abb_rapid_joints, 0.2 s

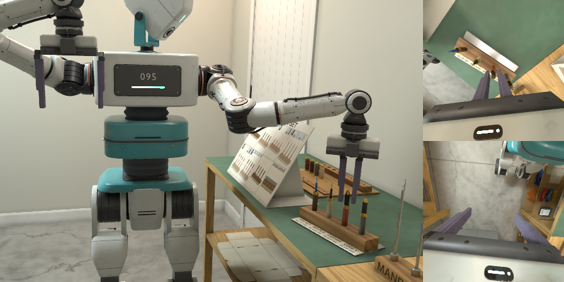R joints 125 49 -90 113 -57 105 -111, 350 -200 351, 0 0 -100, 0 100 0, 128. L joints 75 -3 73 76 -72 -102 -101, 475 513 117, 0 0 -100, 52 85 0, 21. Torso joints 389. Base. Camera 1437 -66 486, -96 20 -21, 20 98 3
T_ROB_R: MoveAbsJ [125.4,48.7,-89.6,112.7,-57.2,105.0,-111.5], vmax, fine, tool0;
T_ROB_R: g_MoveTo 128.0;
T_ROB_L: MoveAbsJ [75.4,-3.0,73.0,76.4,-71.6,-101.7,-100.7], vmax, fine, tool0;
T_ROB_L: g_MoveTo 21.3;
Set_torso [389.1];
Set_base [0.0,0.0,0.0];

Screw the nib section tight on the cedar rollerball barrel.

T_ROB_R: MoveAbsJ [125.5,48.6,-89.5,112.6,-57.1,105.1,-111.5], vmax, fine, tool0;
T_ROB_L: MoveAbsJ [77.5,-3.6,75.6,76.5,-74.3,-99.9,-75.0], vmax, fine, tool0;
Set_base [0.3,0.0,0.0];
